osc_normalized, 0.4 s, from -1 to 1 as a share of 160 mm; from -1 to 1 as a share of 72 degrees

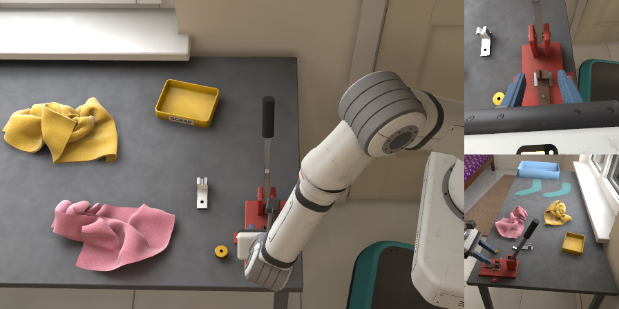R 460 144 83, 16 -68 -72, -97 -23 0, 48. Camera 325 853 1426, 15 -54 -83, -97 -24 -2

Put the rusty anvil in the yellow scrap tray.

[-0.003, -0.006, -0.017, -0.001, -0.001, -0.002, 0.32]
